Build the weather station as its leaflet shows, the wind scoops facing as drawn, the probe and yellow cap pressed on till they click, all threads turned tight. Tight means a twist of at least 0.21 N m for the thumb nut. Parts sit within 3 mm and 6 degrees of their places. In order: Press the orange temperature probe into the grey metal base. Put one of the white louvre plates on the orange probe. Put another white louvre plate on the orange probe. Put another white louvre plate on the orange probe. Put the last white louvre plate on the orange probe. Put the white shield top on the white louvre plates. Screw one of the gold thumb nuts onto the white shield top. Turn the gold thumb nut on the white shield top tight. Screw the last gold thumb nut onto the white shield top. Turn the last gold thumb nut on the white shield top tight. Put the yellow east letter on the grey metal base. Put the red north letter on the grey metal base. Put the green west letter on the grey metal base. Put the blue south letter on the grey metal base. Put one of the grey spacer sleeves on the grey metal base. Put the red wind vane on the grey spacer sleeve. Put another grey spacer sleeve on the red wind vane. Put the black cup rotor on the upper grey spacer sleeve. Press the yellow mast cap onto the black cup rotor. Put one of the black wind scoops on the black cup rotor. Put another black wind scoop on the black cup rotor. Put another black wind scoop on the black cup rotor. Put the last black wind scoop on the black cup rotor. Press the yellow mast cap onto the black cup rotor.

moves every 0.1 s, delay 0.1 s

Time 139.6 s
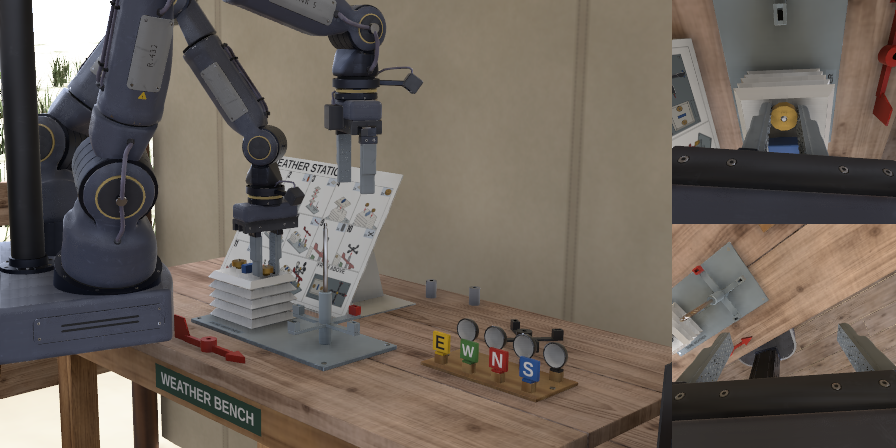C511 R508558619500600500527500404110e445473580 L469608688500600500413500452025e426485696

L499500501500561500500e501505523
L499500501500560500500
L499500501500560500500
L499500501500560500500
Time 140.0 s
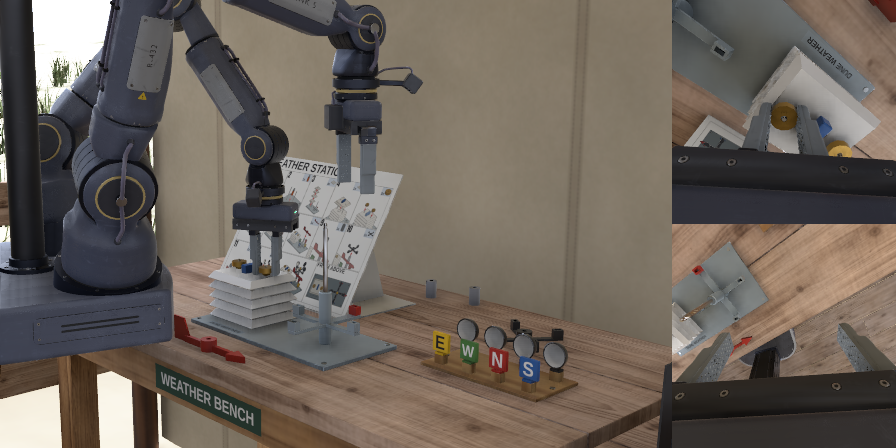C511 R508558619500600500527500404110e445474580 L469608688500600500407500536025e426487706

L499500501500559500500
L499500501500560500500e502508521
L499500501500562500500
L499500501500560500500
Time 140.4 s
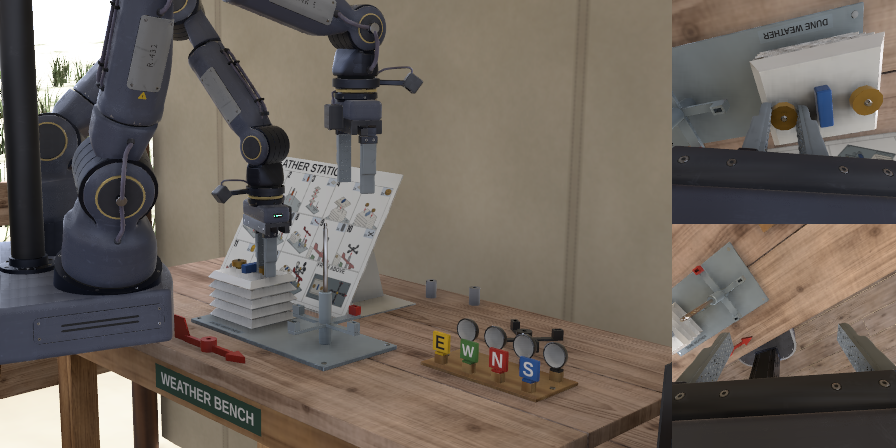C511 R508558619500600500527500404110e445473580 L469608688500600500466500594025e426490716

L499500501500560500500
L499500501500548500500
L499499501500524500500
hold
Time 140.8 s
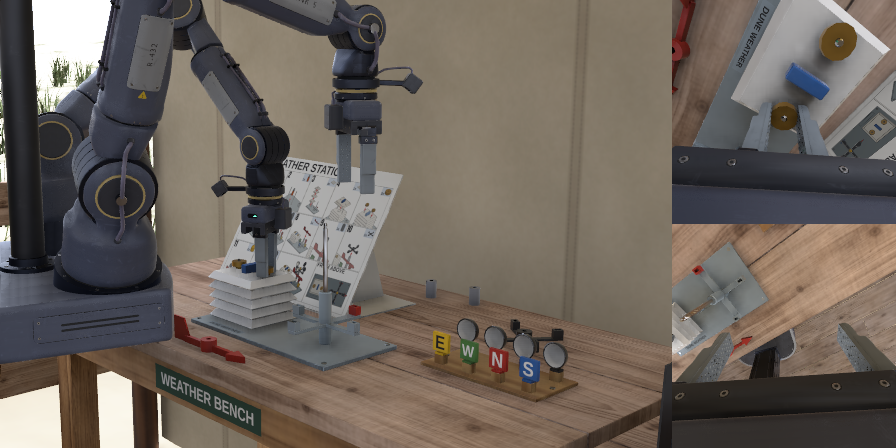C511 R508558619500600500527500404110e445473580 L469609688500600500538500592025e427494724

hold
L499499501500499500510
L499499501500499500509
hold
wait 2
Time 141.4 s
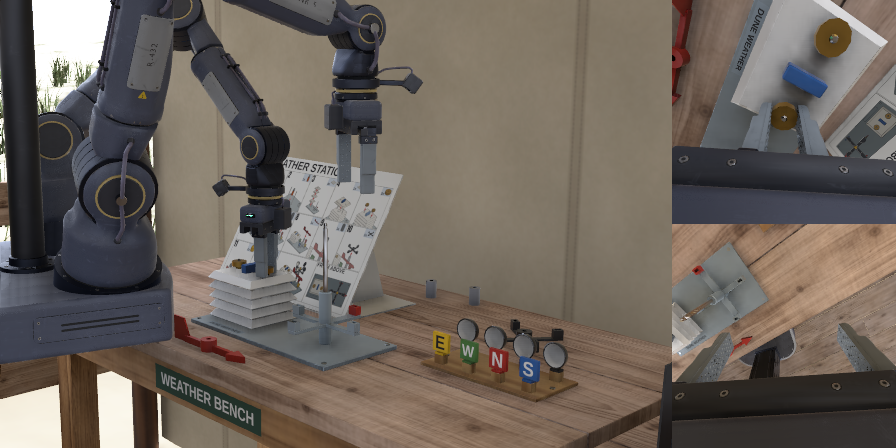C511 R508558619500600500527500404110e445473580 L469608688500600500540500591026e427495725

hold
L498500500500496500500
L498500500500476500500
L498500500500453500500
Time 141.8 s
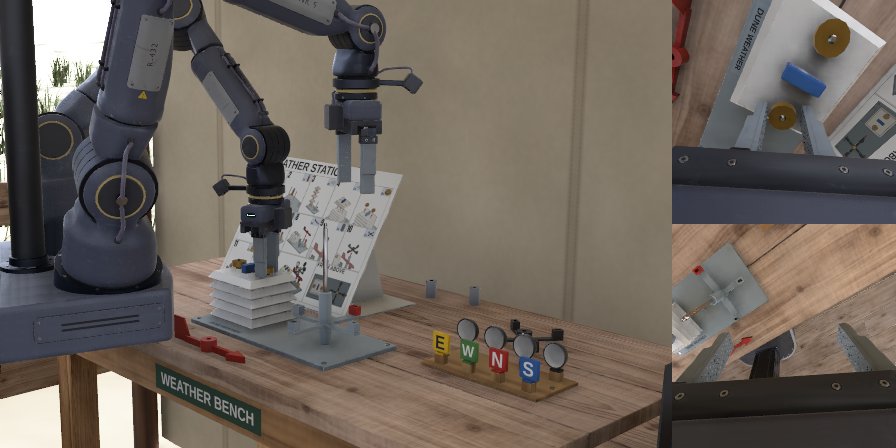C511 R508558619500600500527500404110e445473580 L469608688500600500538500592034e427495725

L499499500500441500500e499488477
L499499500500439500500
L499499500500439500500
L499500500500440500500
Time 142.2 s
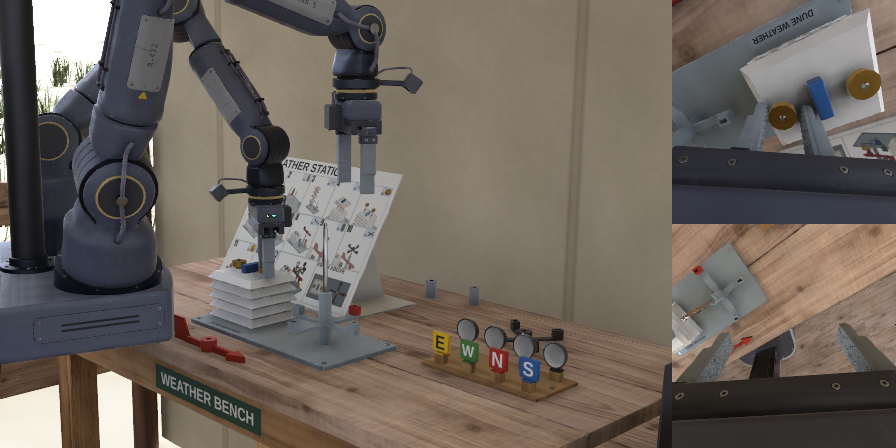C511 R508558619500600500527500404110e445473580 L469608688500600500465500594034e426490717

L499500500500439500500
L499499500500438500500
L498499500500438500500
L499499500500440500500e500494473
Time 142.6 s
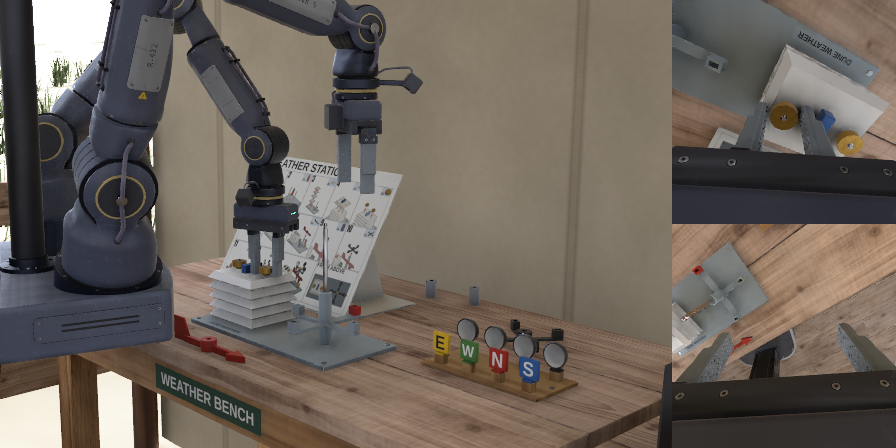C511 R508558619500600500527500404110e445473580 L469609688500600500410500544034e426487708

L499500500500439500500
L499499500500439500500
L498500500500440500500
L499499500500440500500
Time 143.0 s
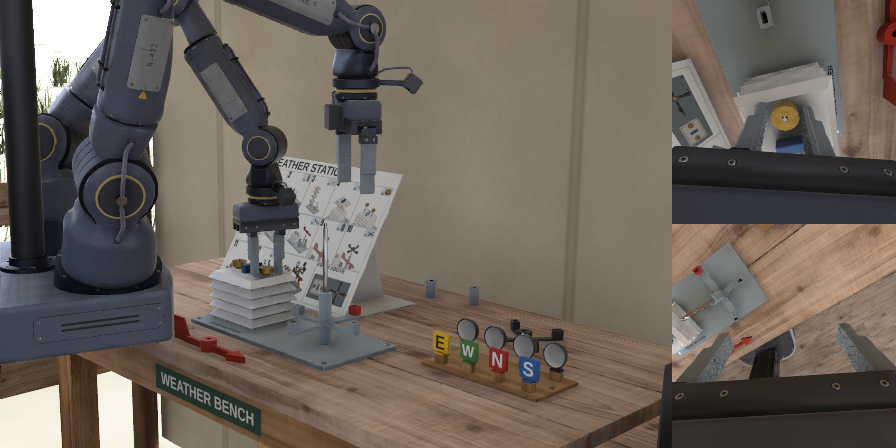C511 R508558619500600500527500404110e445473580 L469609688500600500414500449034e426485697

L499499500500439500500
L499499500500439500500
L498500501500440500500
L499500501500439500500e500504471
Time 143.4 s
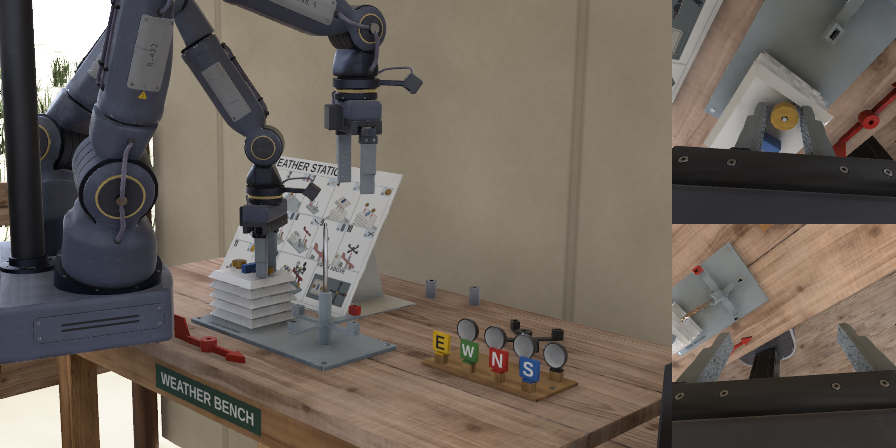C511 R508558619500600500527500404110e445473580 L469608688500600500483500402034e426484687

L499500500500439500500
L499499500500439500500
L498499500500439500500
L499500501500438500500
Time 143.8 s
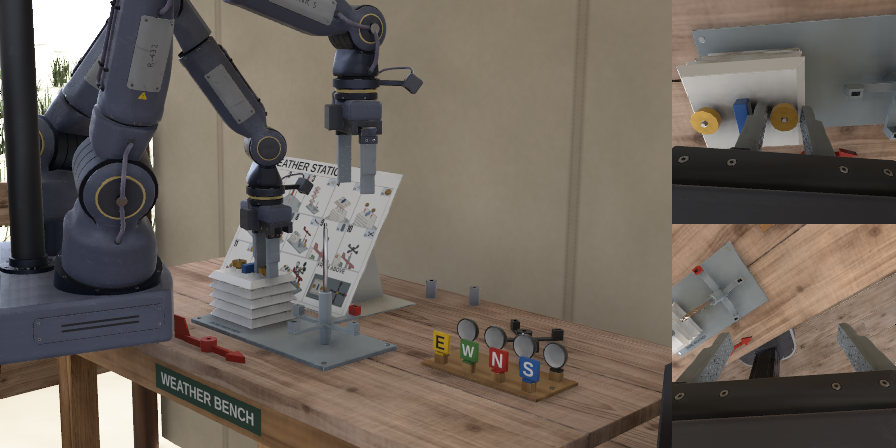C511 R508558619500600500527500404110e445473580 L469609688500600500564500423034e425486675

L499500500500439500500
L499499500500440500500e500511471
L498499500500440500500
L498500501500439499500
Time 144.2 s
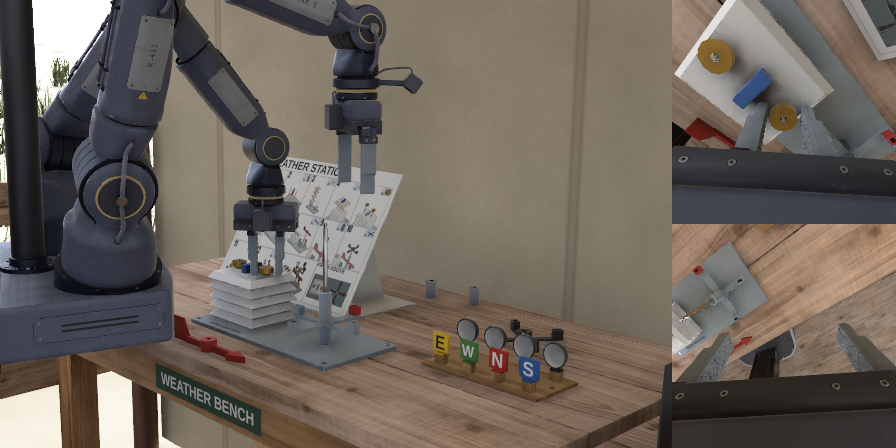C511 R508558619500600500527500404110e445473580 L469608688500600500600500500034e425490664

L499500501500438499500
L499500500500438500500e500518471
L499499500500438500500
L499499500500439500500
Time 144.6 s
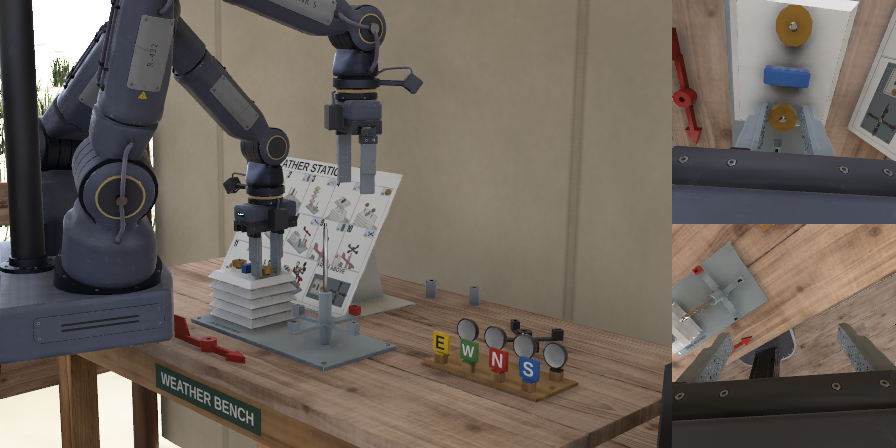C511 R508558619500600500527500404110e445473580 L469609688500600500564500577034e425496652

L499500501500439500500
L499500501500443500500e500520480
L498500500500463500500
L498499500500485500500
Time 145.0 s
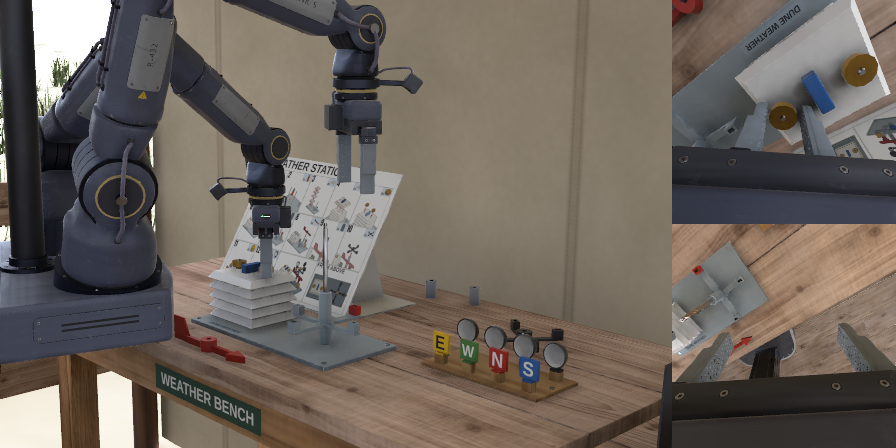C511 R508558619500600500527500404110e445473580 L469609688500600500485500599034e425503643

hold
hold
L499500500500500499466
hold
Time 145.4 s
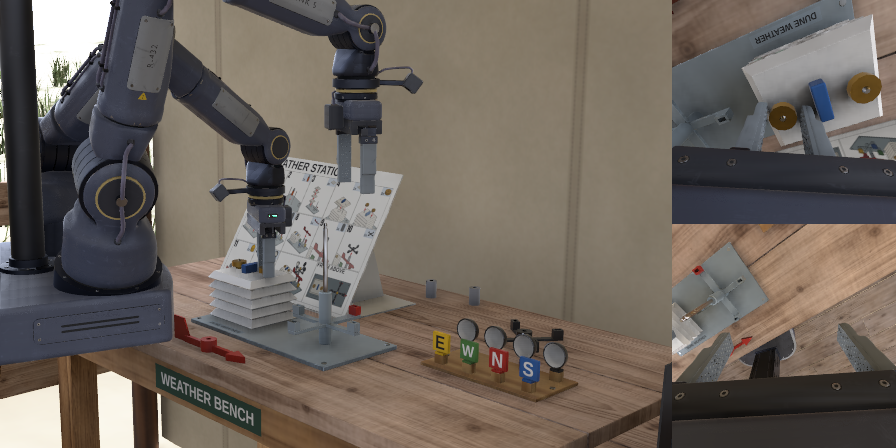C511 R508558619500600500527500404110e445474580 L469608688500600500471500596034e425505642

hold
hold
hold
L499499501
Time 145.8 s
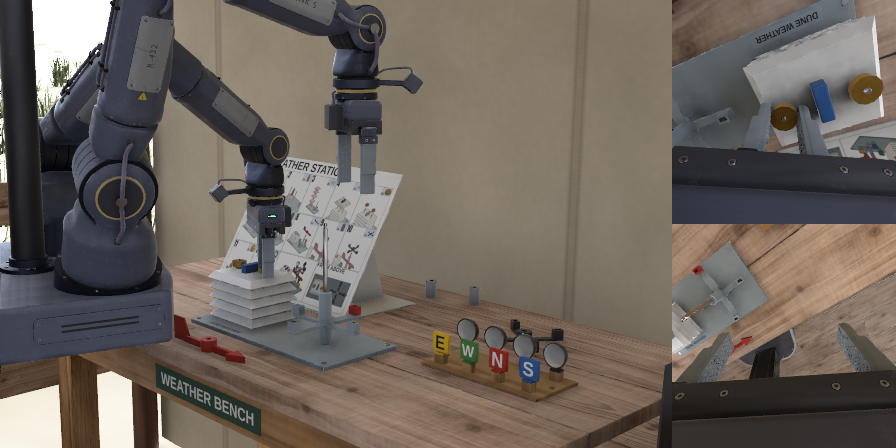C511 R508558619500600500527500404110e445474580 L469609688500600500471500596026e425505642

L499499501500504500500
L499499501500525500500
L499499501500547500500
L499499501500559500500e501483519
L499499501500560500500
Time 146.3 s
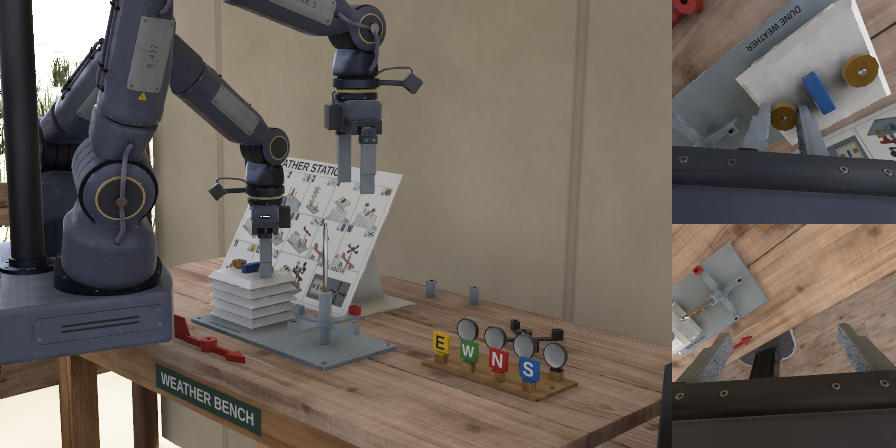C511 R508558619500600500527500404110e445474580 L469609688500600500505500600025e425501646

L499499501500562500500
L499499501500562500500
L499499501500562500500
L499499501500562500500e501486527
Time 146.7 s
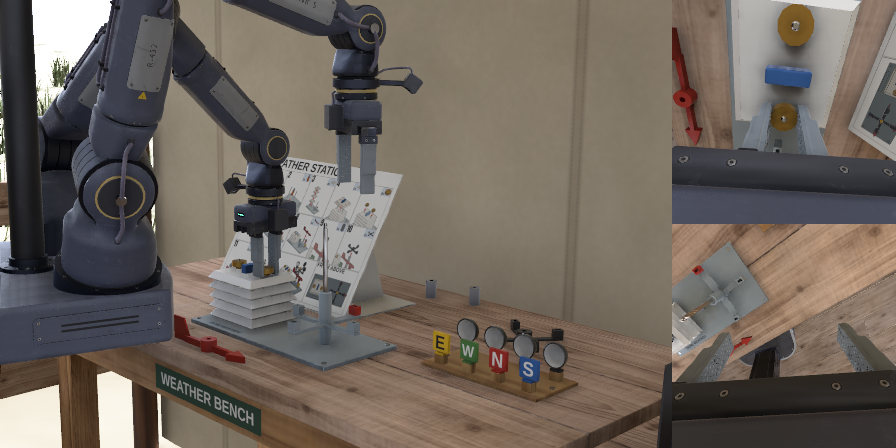C511 R508558619500600500527500404110e445473580 L469609688500600500579500561025e425494655

L499499501499560500500
L499499501499561500500
L499499501500562500500
L499499501500562500500
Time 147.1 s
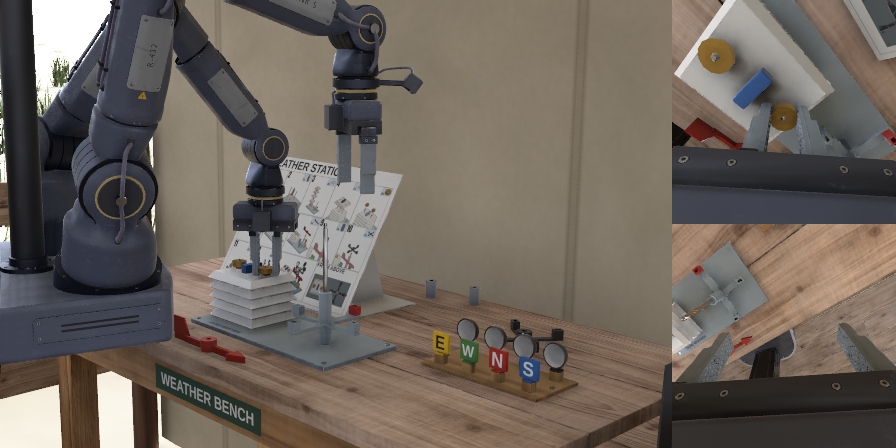C511 R508558619500600500527500404110e445473580 L469609688500600500598500478025e425489667

L499499501500561500500e501494526
L499499501500560500500
L499499501500560500500
L499499501500562500500
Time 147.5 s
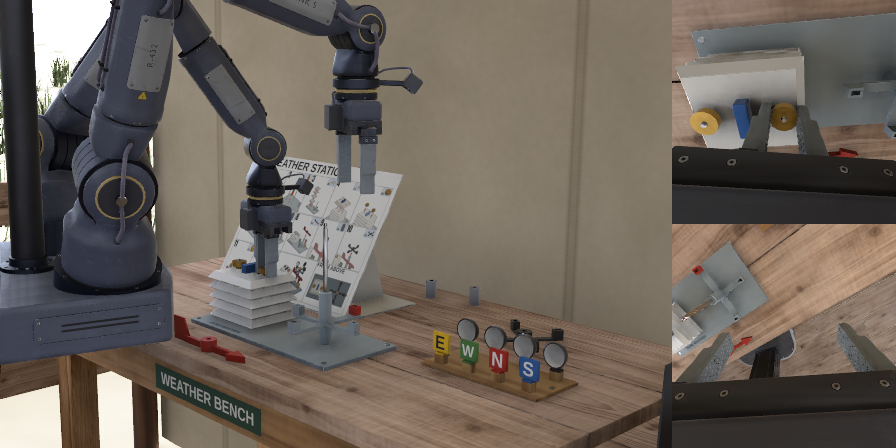C511 R508558619500600500527500404110e445473580 L469609688500600500546500411025e425486678

L499499501500562500500
L499499501500561500500
L499499501500560500500
L499499501500561500500e501501524
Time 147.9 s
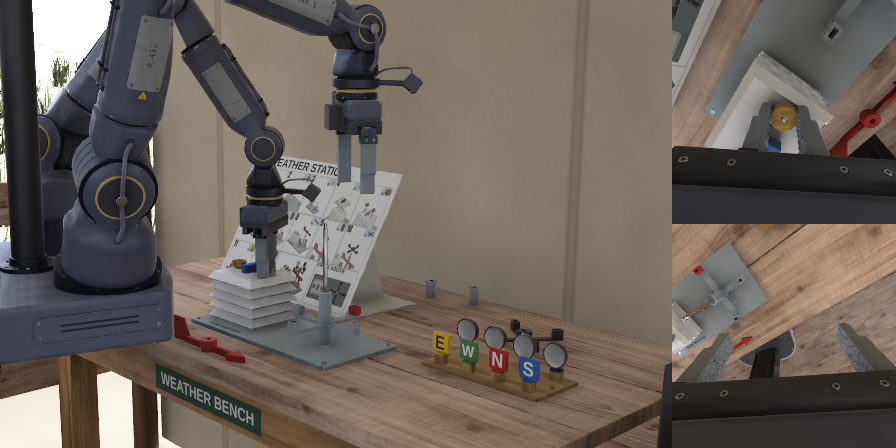C511 R508558619500600500527500404110e445473580 L469609688500600500460500408025e426485690

L499499501500561500500
L499499501500561500500
L499499501500561500500
L499499502500561500500
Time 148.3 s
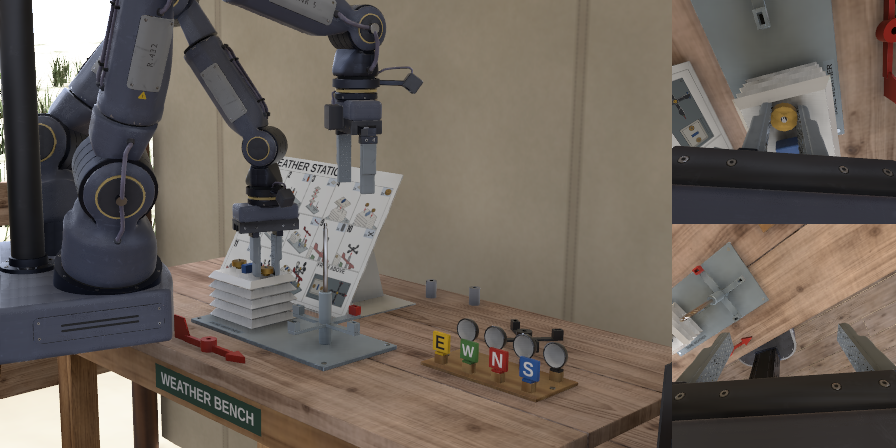C511 R508558619500600500527500404110e445473580 L469609688500600500404500472025e426485700

L499499502500562500500
L499499502500561500500e501507522
L499499501500561500500
L499499501500561500500
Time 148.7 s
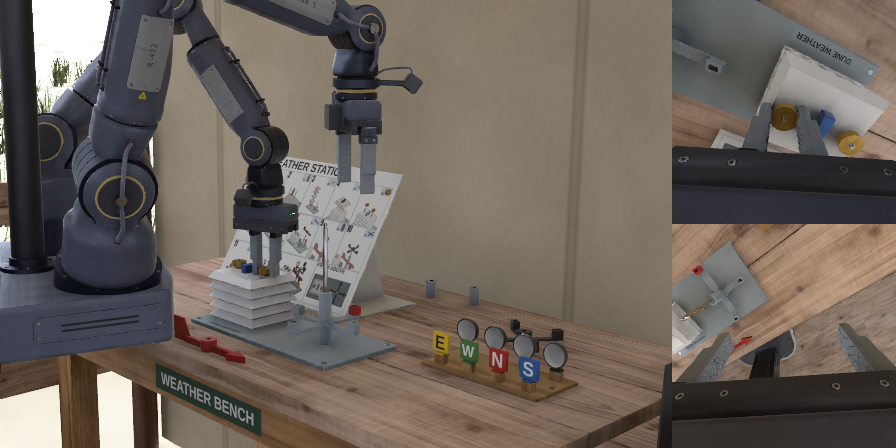C511 R508558619500600500527500404110e445473580 L469609688500600500417500556025e426488710

L499499501500561500500
L499499501500562500500
L499499501500562500500
L499499501500558500500
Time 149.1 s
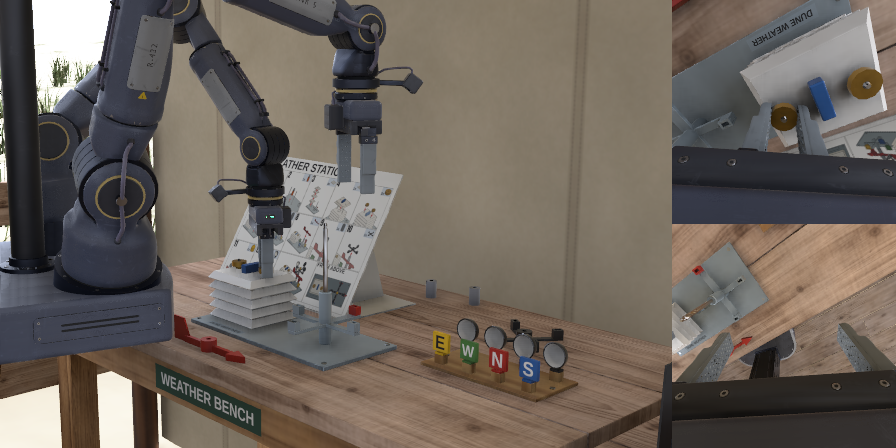C511 R508558619500600500527500404110e445473580 L469609688500600500489500599025e427492720

L499499501500538500500
L499499501500515500500
hold
hold
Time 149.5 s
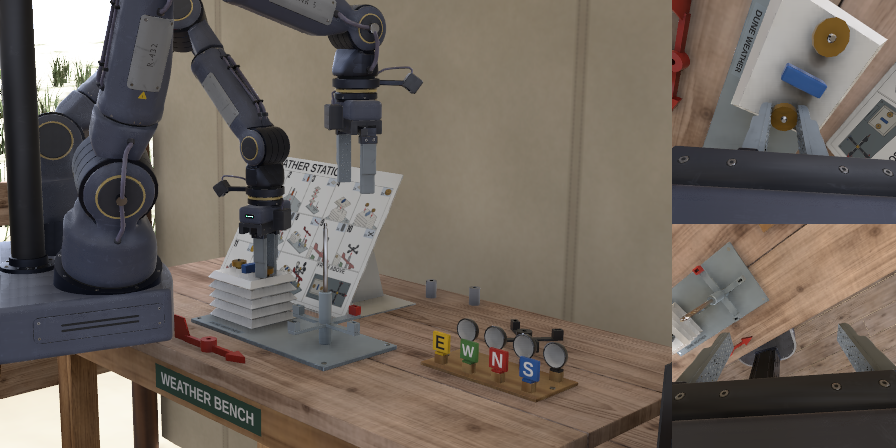C511 R508558619500600500527500404110e445473580 L469609688500600500543500590025e427495725

L499499501500499500510
L499499501500499500509
hold
hold
L498500500500495500500
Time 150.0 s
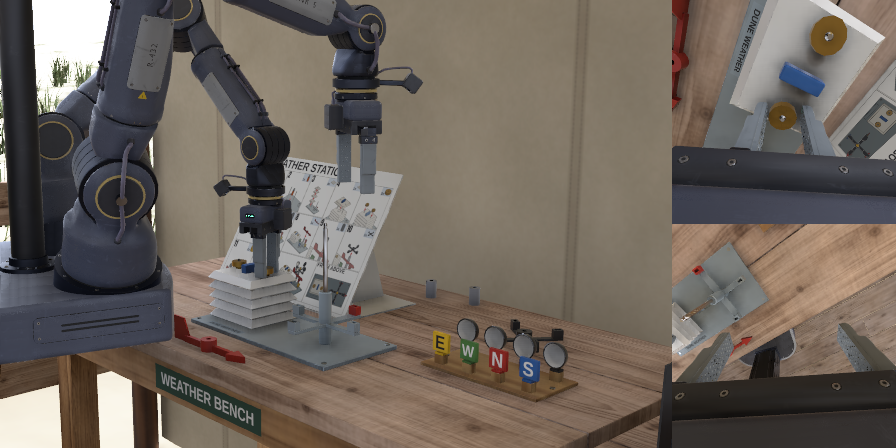C511 R508558619500600500527500404110e445473580 L469609688500600500543500590035e427495725

L498500500500476500500e500494488
L498500500500454500500
L498499499500442500500
L499499500500439500500
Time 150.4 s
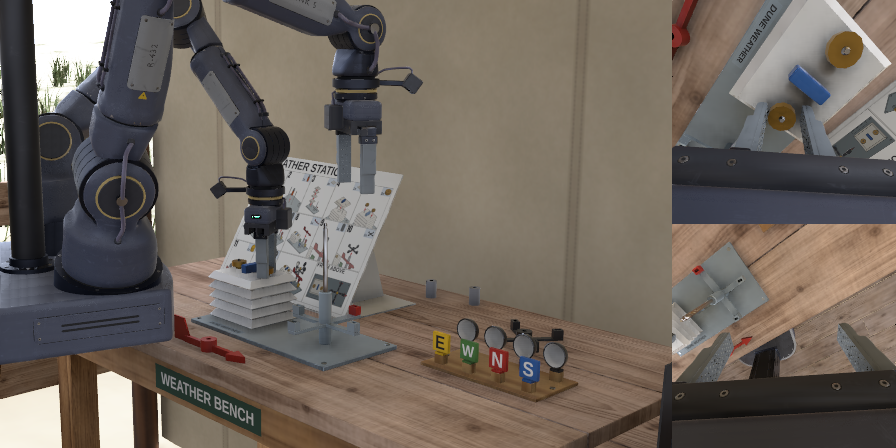C511 R508558619500600500527500404110e445473580 L469609688500600500513500599034e427493721

L499499500500439500500
L499500500500438500500
L499499500500439500500
L499499500500440500500e500492475
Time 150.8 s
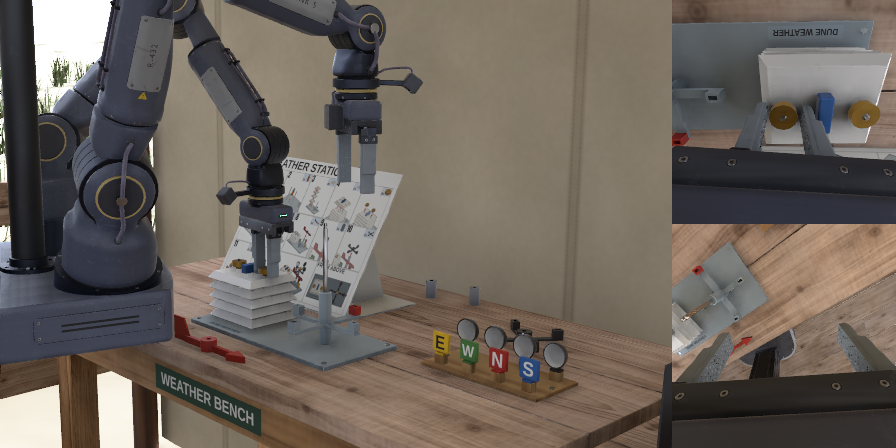C511 R508558619500600500527500404110e445473580 L469609688500600500431500573034e426489713

L499499500500440500500
L499500500500439500500
L498500501500440500500
L499499500500440500500
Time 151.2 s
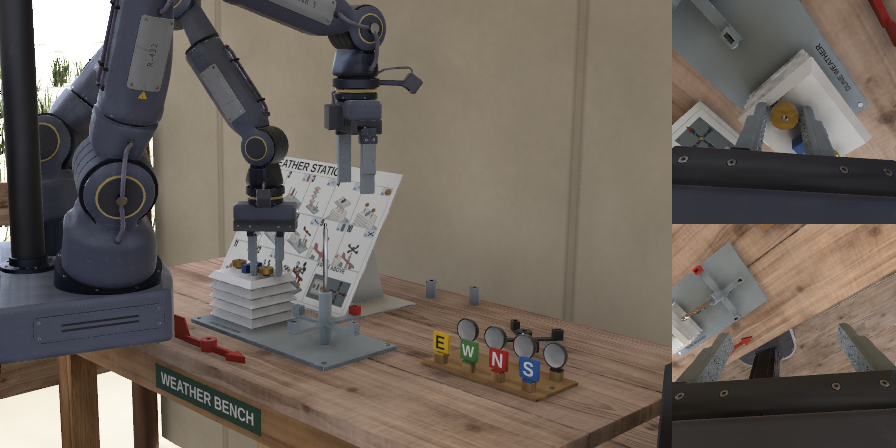C511 R508558619500600500527500404110e445473580 L469609688500600500400500505034e426486703

L498499500500439500500
L499499500500439500500e500498472
L499500500500439500500
L499499500500439500500
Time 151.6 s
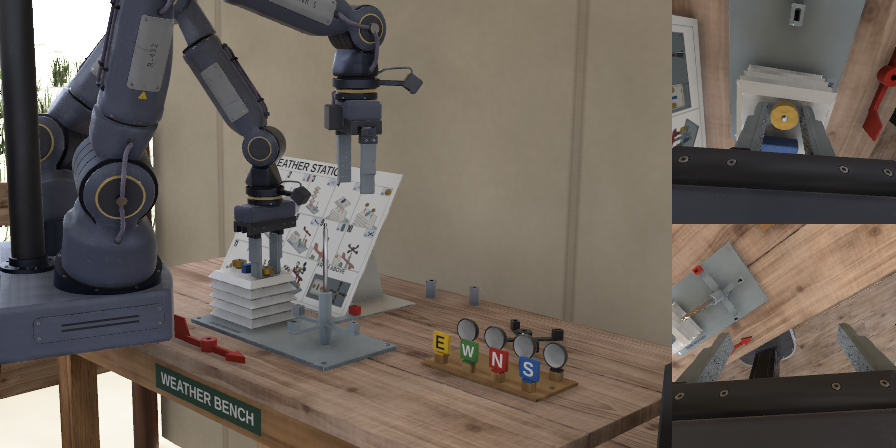C511 R508558619500600500527500404110e445473580 L469609688500600500439500421034e426485693

L499500501500439500500
L499499501500440500500
L499500500500439500500
L498499500500439500500e499506471
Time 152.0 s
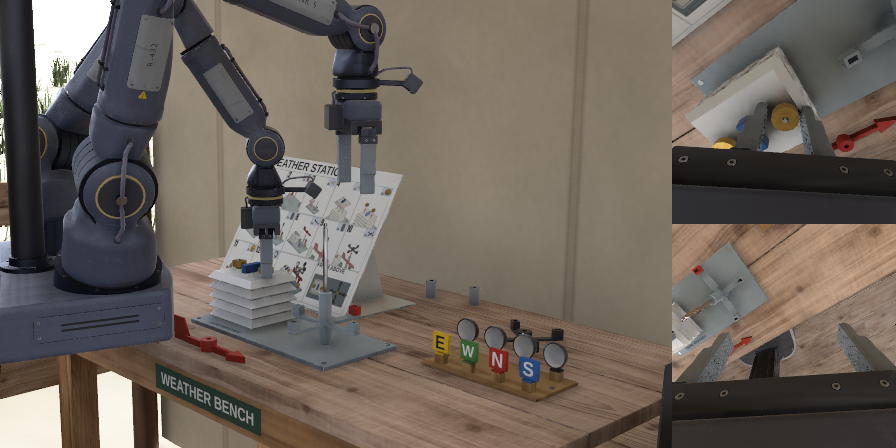C511 R508558619500600500527500404110e445473580 L469609688500600500521500402034e426485682

L498500500500440500500
L499499500500439500500
L499500500500439500500
L499500501500440500500
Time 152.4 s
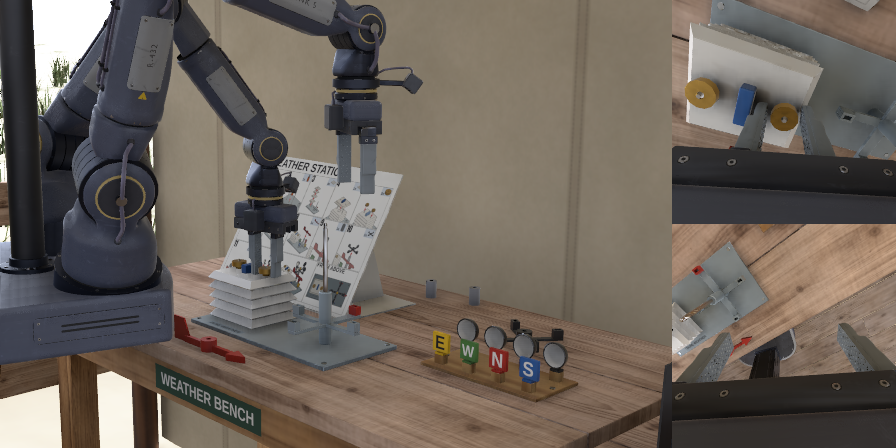C511 R508558619500600500527500404110e445473580 L469609688500600500589500454034e425488670

L498500501500439500500e500513470
L498499500500440499500
L499499500500440499500
L499499500500439500500
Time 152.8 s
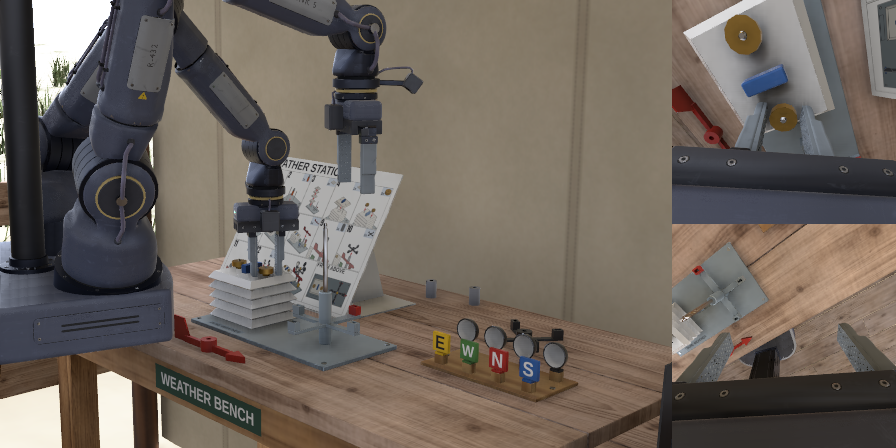C511 R508558619500600500527500404110e445473580 L469609688500600500593500536034e425492658

L499500501500439500500
L499500501500439500500e500520474
L499500500500440500500
L499499500500444500500
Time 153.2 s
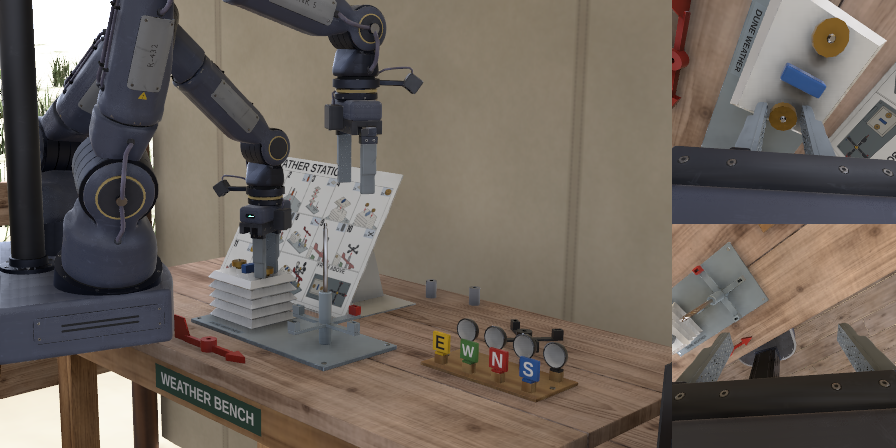C511 R508558619500600500527500404110e445473580 L469609688500600500532500595034e425499648

L499499501500463500500
hold
hold
L498500500
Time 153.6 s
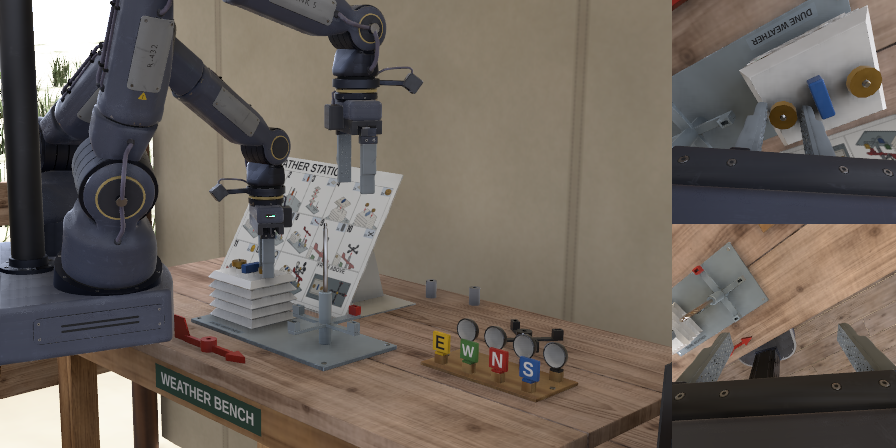C511 R508558619500600500527500404110e445474580 L469609688500600500478500598034e425504643

L498500500500500500466
hold
hold
hold
hold
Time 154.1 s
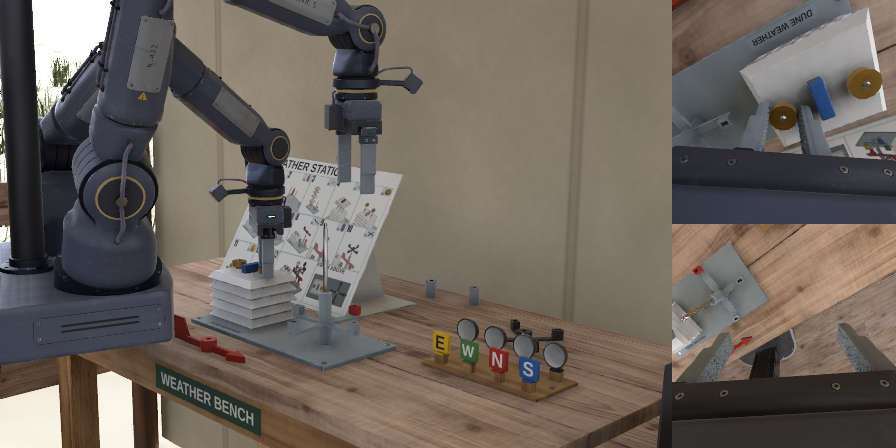C511 R508558619500600500527500404110e445474580 L469609688500600500478500598026e425504643

hold
L499499501500504500500
L499499501500525500500
L499499501500547499500e500487513
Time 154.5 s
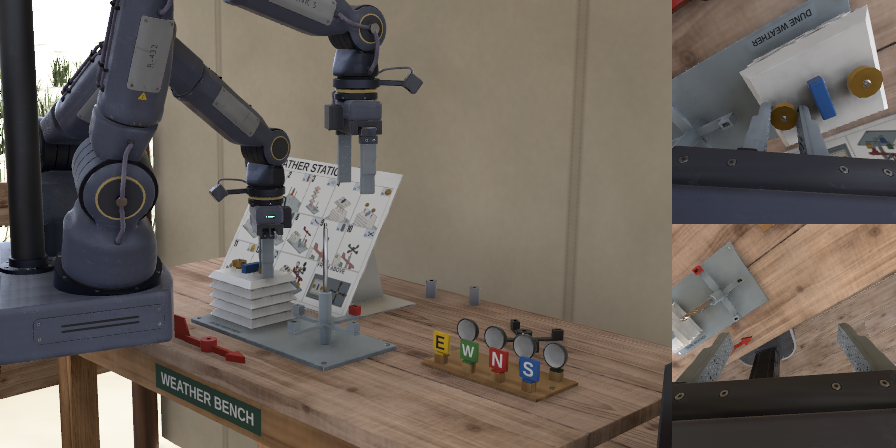C511 R508558619500600500527500404110e445474580 L469609688500600500483500599026e425504643

L499499501500559499500
L499499501500561500500
L499499501500562500500
L499499501500561500500
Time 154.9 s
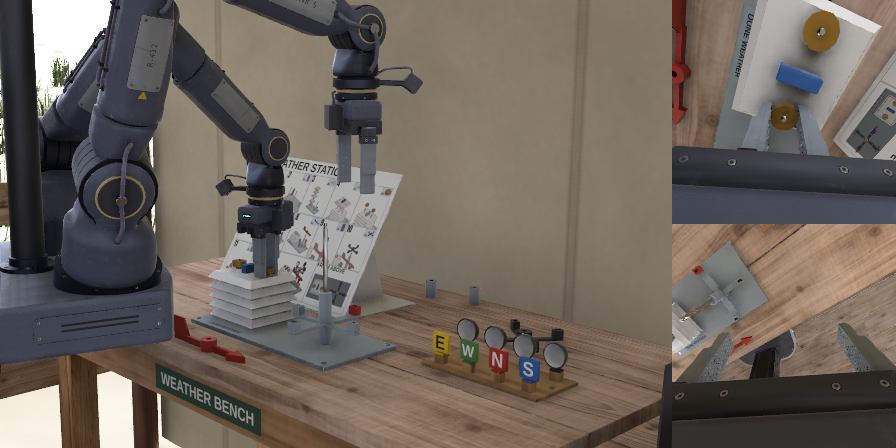C511 R508558619500600500527500404110e445473580 L469609688500600500562500579026e425497650

L499499501500561500500
L499499501500561500500e501486527
L499499501499561500500
L499499501499561500500
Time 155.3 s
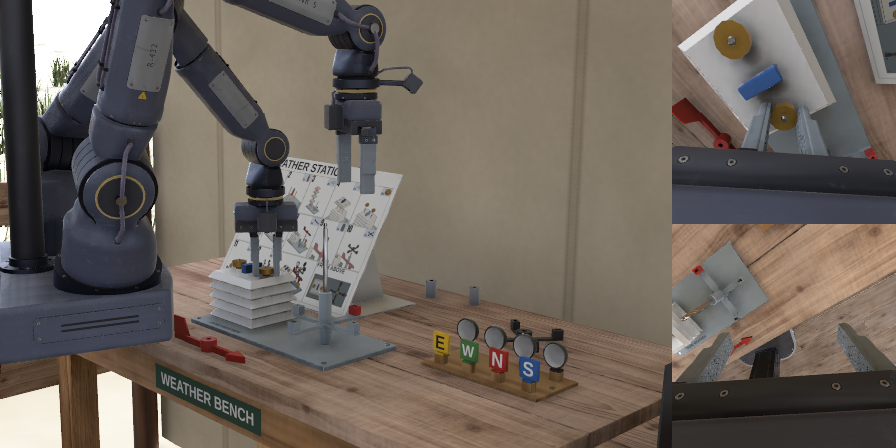C511 R508558619500600500527500404110e445473580 L469609688500600500600500503026e425491661

L499499501500562500500
L499499501500561499500e500493526
L499499501500562500500
L498499501500561500500
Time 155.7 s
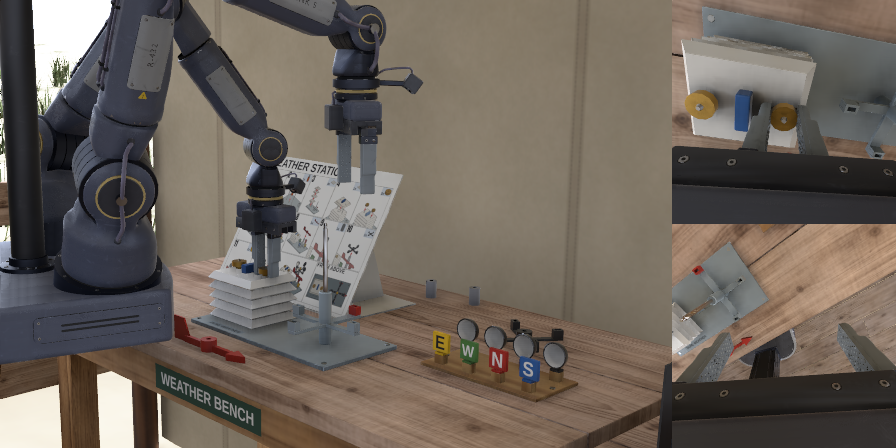C511 R508558619500600500527500404110e445473580 L469609688500600500566500425025e426487673

L498499501500561500500
L498499501500561500500
L498499501500563500500
L498499501500563500500
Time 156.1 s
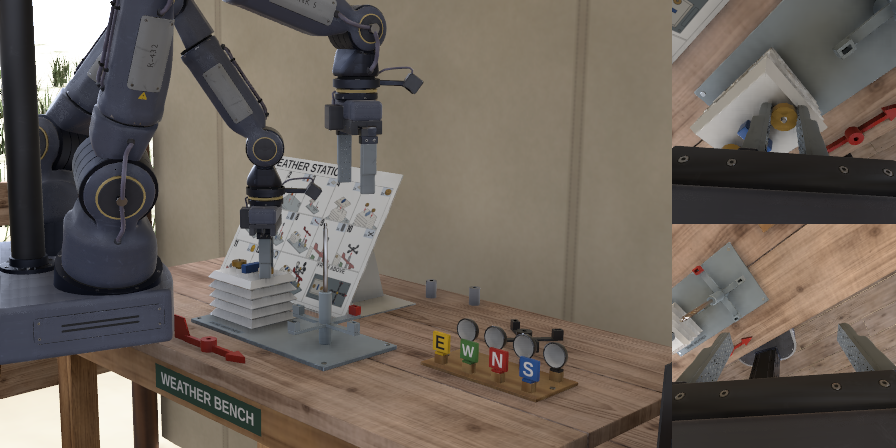C511 R508558619500600500527500404110e445473580 L469609688500600500485500401025e426485685

L498499501500562500500e501501525
L498499502500562500500
L498499502500561500500
L498499502500562500500
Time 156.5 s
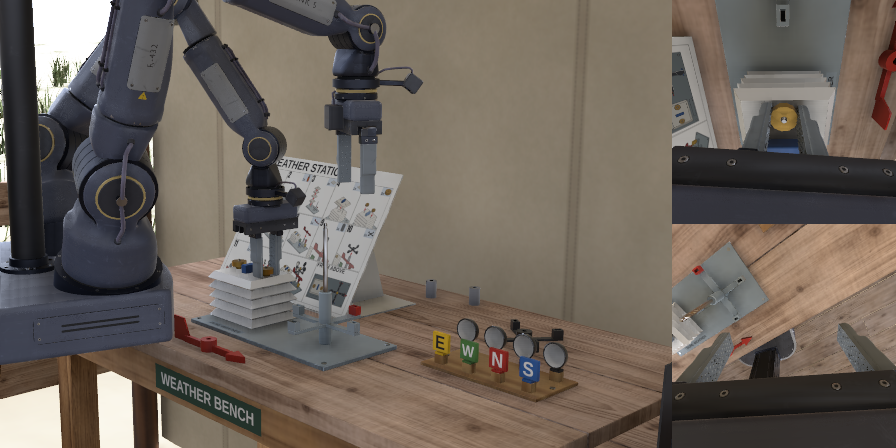C511 R508558619500600500527500404110e445473580 L469609688500600500413500450025e426485696

L499499502500561500500
L499499502500561500500e502505522
L499499502500562500500
L499499502501557500500
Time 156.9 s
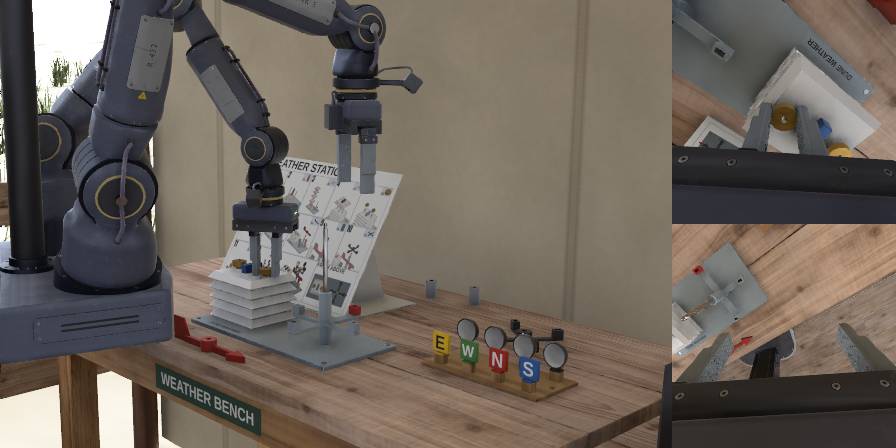C511 R508558619500600500527500404110e445473580 L469609688500600499406500534025e426487706

L499499502501538500500
hold
L499499502500504500500
hold
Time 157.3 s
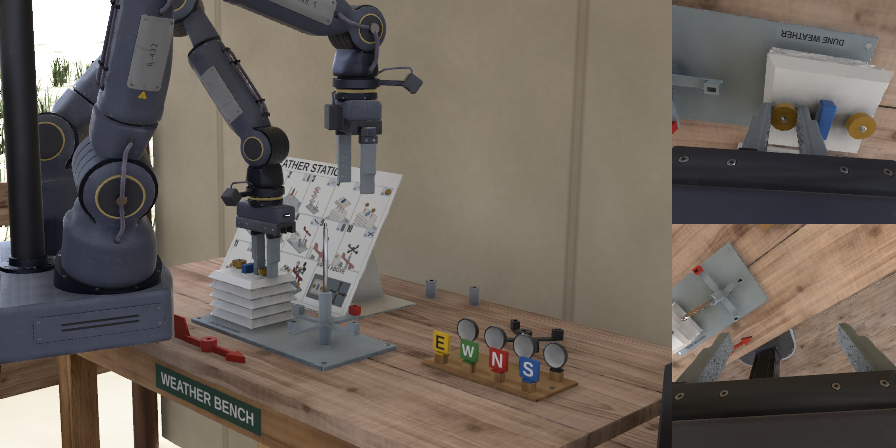C511 R508558619500600500527500404110e445473580 L469609688500600500429500570025e427489712

hold
L499499502500526500500
L499499502500546500500
L499499502500538500500
hold
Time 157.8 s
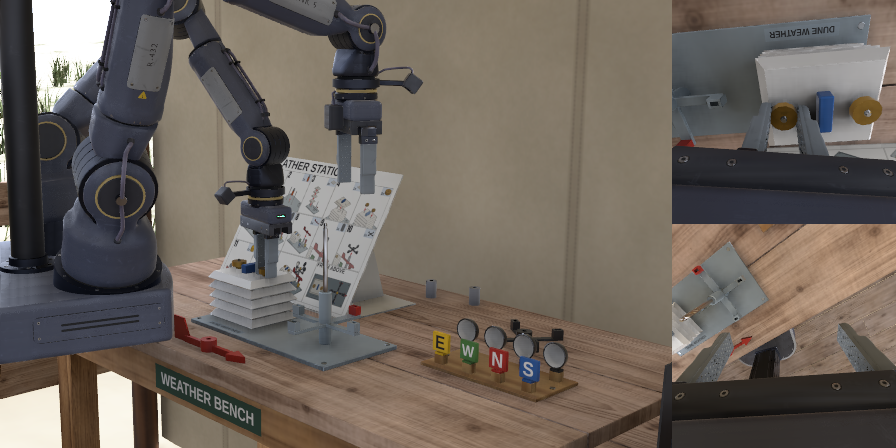C511 R508558619500600500527500404110e445473580 L469609688500600500453500588027e427490716

L497499500
hold
R498499500500500500460 L497499500500501500510
R498499500500500500460 L497499500500501500507
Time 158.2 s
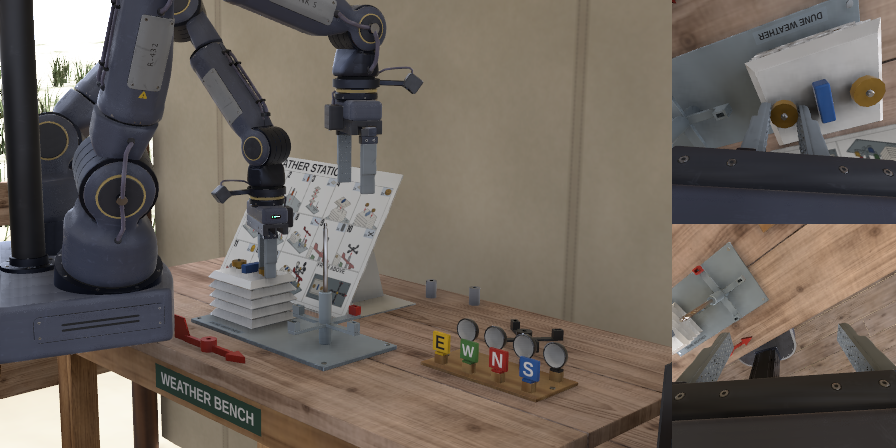C511 R508558619500600500527500404110e445473580 L470609688500600500466500594027e427491717

R498499500500500500460
R499499501500500500460
R499499501500500500460
R499500501500500500460
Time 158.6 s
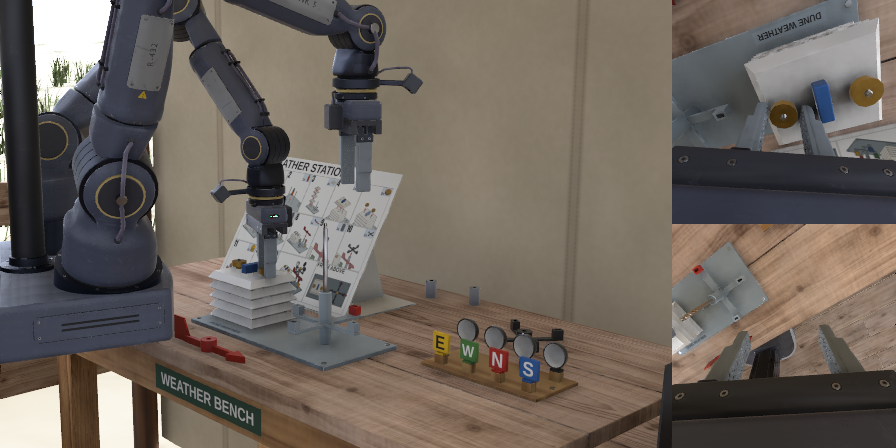C511 R508558619500600500527500404068e445473580 L469609688500600500466500594034e427491717

R499500500500500500464 L498500500
hold
hold
hold
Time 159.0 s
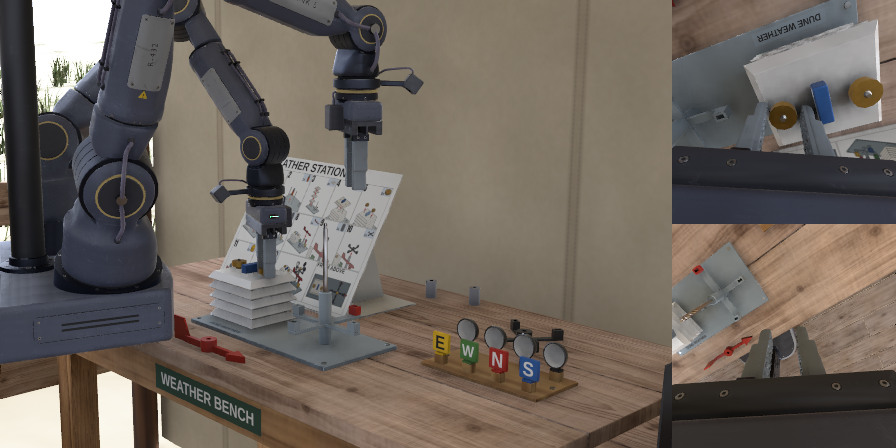C511 R508558619500600500527500404024e445473580 L469609688500600500467500594034e427491717

R499500501500499500500 L499498500
R502504502500494500500 L499491500
R507510504500486500500 L498481502500498500500
R514521507500474500500 L495471509500487500500
R520529510500464500500 L491466517500474500500
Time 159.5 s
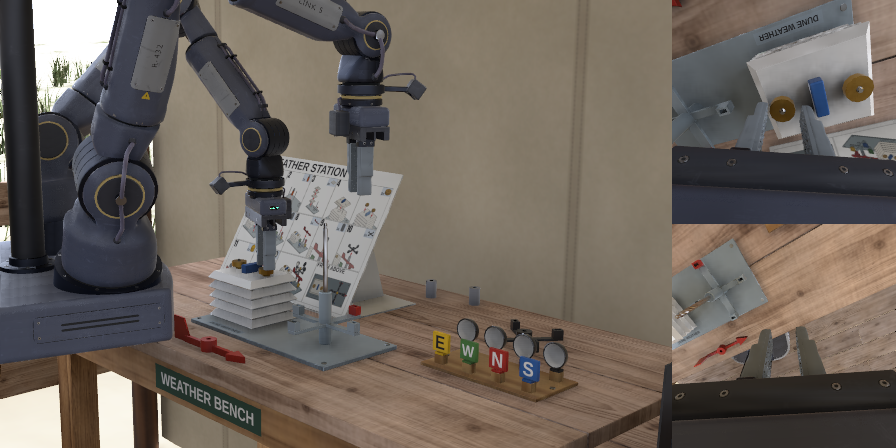C511 R511561620500600500540500408024e447474581 L469604689500600500464500593034e424489718

R525535511500458499500e538516509 L488468525500462500500
R526536512501456499500 L485475529500455500500
R526537512500455499500 L484480530500452500500
R527537513500453499500 L484479531500451500500
